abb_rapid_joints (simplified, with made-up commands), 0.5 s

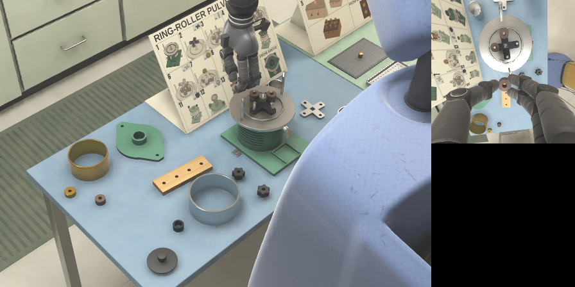R joints 110 38 -126 110 -63 7 -17, 727 -237 249, 1 1 -100, -100 9 -1, 15, tips 0 -19 176, 15 18 178, -15 19 178. Torso joints 831. Base. Camera -312 582 1360, 57 -41 -71, -58 -82 1
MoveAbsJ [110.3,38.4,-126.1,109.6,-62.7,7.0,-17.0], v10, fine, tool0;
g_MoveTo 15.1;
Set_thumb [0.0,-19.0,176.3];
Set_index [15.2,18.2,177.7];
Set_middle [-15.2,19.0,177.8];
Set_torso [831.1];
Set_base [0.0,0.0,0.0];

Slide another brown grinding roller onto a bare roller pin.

MoveAbsJ [104.9,42.3,-124.9,108.3,-63.2,2.6,-23.4], v150, fine, tool0;
g_MoveTo 0.6;
Set_thumb [0.0,-10.0,172.9];
Set_index [15.2,11.9,175.4];
Set_middle [-15.2,11.8,175.3];
Set_base [0.0,0.1,0.0];
